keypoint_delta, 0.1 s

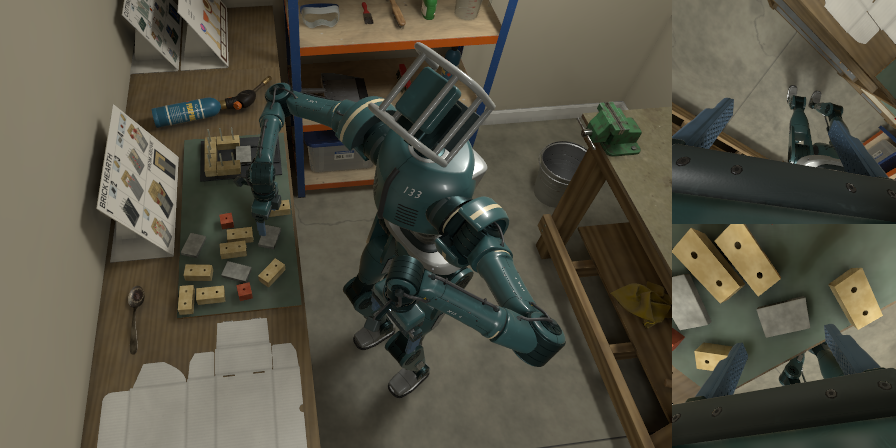R -180 1368 1024, -1 100 0, 23 0 97, 89. L 147 1101 541, 0 100 0, -56 0 83, 110. Base. Camera 1478, 2 80 59, 100 -2 0

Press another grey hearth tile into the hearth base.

R500538501500500500500500500 L500500500 B500500500
